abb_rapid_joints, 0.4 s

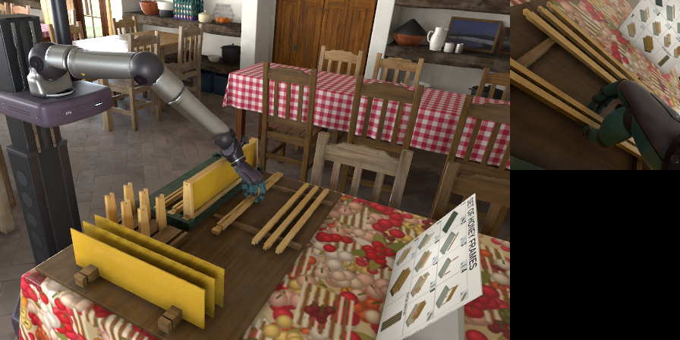R joints -12 87 33 60 73 -35 -82, 669 284 799, 0 0 -100, 100 1 0, 30, tips 15 25 124, 23 69 125, 6 69 125, -10 40 66, -21 39 59. Torso joints 823. Base. Camera 1234 -802 1526, -41 79 -45, 88 48 5
MoveAbsJ [-11.6,87.4,32.6,59.8,73.2,-34.5,-82.0], vmax, fine, tool0;
g_MoveTo 29.5;
Set_thumb [14.9,24.6,124.3];
Set_index [23.4,68.8,125.2];
Set_middle [5.8,69.5,124.9];
Set_ring [-10.0,39.7,66.3];
Set_little [-21.1,39.3,59.2];
Set_torso [823.3];
Set_base [0.0,0.0,0.0];

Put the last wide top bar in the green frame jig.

MoveAbsJ [-11.6,87.7,32.8,58.9,73.9,-34.6,-83.0], vmax, fine, tool0;
g_MoveTo 9.2;
Set_thumb [16.0,34.5,121.9];
Set_index [22.9,64.1,124.6];
Set_middle [6.1,64.5,123.8];
Set_ring [-9.9,40.0,64.6];
Set_little [-21.2,39.3,58.4];
Set_base [0.2,0.0,0.0];
